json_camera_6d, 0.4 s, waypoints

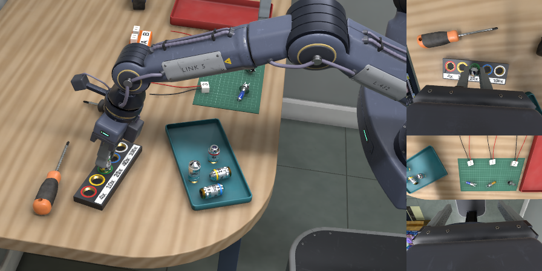R 124 -268 1401, -7 75 66, 6 -66 75, 110. L -188 40 1289, -32 69 64, 34 -55 76, 23. Camera 944, 7 -75 -66
{"right": {"position": [0.124, -0.268, 1.401], "rotation": [-0.996, -0.091, 0.004, 0.063, -0.658, 0.750], "gripper": 0.110}, "left": {"position": [-0.188, 0.040, 1.289], "rotation": [-0.883, -0.465, 0.062, 0.343, -0.550, 0.762], "gripper": 0.023}}

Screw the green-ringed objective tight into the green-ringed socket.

{"right": {"position": [0.124, -0.268, 1.401], "rotation": [-0.996, -0.091, 0.003, 0.063, -0.658, 0.750], "gripper": 0.110}, "left": {"position": [-0.188, 0.040, 1.290], "rotation": [-0.275, -0.713, 0.645, 0.906, 0.031, 0.422], "gripper": 0.017}}
